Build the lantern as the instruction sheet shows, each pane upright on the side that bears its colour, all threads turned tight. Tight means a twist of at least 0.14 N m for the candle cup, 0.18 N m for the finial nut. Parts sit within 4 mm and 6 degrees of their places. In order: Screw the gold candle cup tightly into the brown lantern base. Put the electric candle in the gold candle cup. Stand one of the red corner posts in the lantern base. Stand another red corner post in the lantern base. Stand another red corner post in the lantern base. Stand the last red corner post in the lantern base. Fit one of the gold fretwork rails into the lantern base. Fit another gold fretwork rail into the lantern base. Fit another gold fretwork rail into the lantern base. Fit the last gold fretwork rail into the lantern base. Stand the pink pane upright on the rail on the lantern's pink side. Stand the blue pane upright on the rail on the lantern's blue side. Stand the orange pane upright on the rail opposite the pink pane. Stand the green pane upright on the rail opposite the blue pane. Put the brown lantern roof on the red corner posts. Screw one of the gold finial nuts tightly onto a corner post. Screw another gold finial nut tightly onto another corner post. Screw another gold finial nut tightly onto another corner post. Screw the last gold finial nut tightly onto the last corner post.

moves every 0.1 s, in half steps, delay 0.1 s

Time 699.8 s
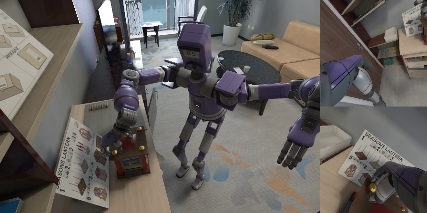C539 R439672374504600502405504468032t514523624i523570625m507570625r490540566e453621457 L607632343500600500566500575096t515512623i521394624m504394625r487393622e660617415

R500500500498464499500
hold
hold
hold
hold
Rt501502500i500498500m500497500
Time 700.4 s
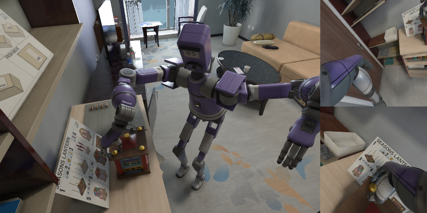C539 R439672374504600502412504454032t514523624i523570625m507570625r490540566e450621461 L607632343500600500566500575096t515512623i521394624m504394625r487393622e660617415

Rt501507500i500492500m500492500
Rt501503500i501497500m500498500
R499500497500502500500t501510498i500496499m499496498r500500499
Rt502522493i499491497m499491496r500500497
R500500500500502500500t504534486i498485495m499485493
R498500499t505536484i498485494m500485493r500500497e503492499 Le499500502
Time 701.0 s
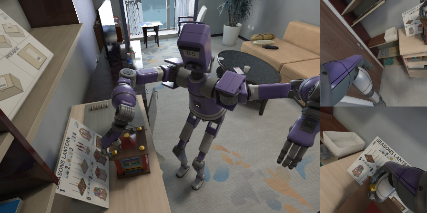C539 R439672374504600502411505454019t515529624i523563624m506563624r490540564e450622460 L607632343500600500566500575096t515512623i521394624m504394625r487393622e660617415

R496500498500504500500i498486495r500500497
R496498498500520500500t505535484i497485495m499484494
R496498498500538500500r500500497
R496500498502554501500m499484493r500501497
R497500501502564501500
